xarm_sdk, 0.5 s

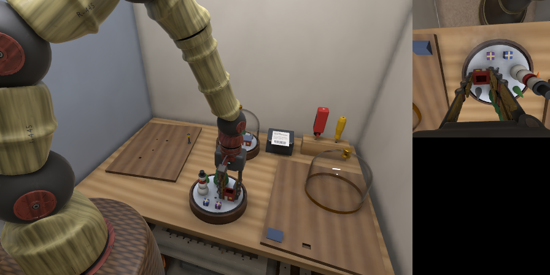R 402 -284 74, 0 0 -100, 8 100 0, 39. Base. Camera -164 -379 668, 81 24 -54, 27 -96 -3
arm.set_servo_cartesian([402.1, -284.1, 73.8, 180.0, -0.2, 175.6])
arm.set_gripper_position(250)
base.move(0.0, 0.0, 0.0)

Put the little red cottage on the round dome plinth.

arm.set_servo_cartesian([401.6, -283.5, 67.2, 179.8, -0.2, 175.6])
arm.set_gripper_position(315)
